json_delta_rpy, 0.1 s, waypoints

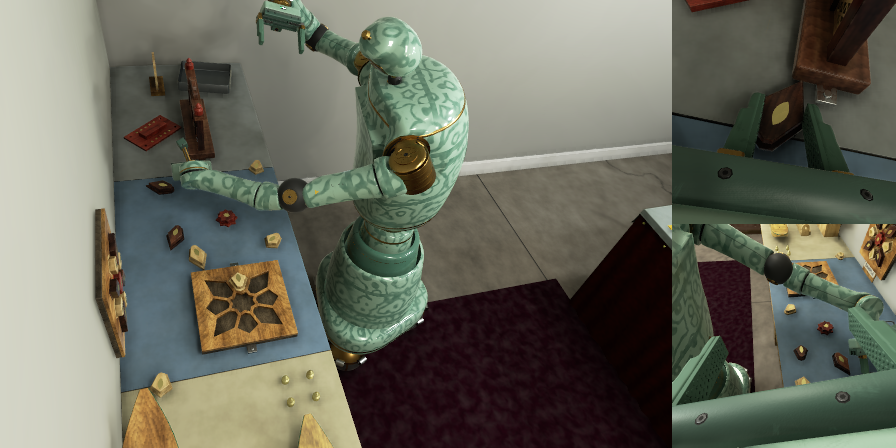R 396 -229 387, 0 92 -40, 97 10 23, 110. L 669 -108 28, 14 -81 -57, -99 -17 0, 35. Base. Camera 550 1148 1161, -20 -65 -73, -98 14 14

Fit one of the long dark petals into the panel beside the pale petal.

{"right": {"position": {"x": 0.2, "y": 0.0, "z": 0.0}, "rotation": {"roll": 0.0, "pitch": 0.0, "yaw": 0.3}}, "left": {"position": {"x": -0.3, "y": 1.0, "z": 10.8}, "rotation": {"roll": 0.4, "pitch": 0.2, "yaw": -0.4}, "grip": 0.23}}
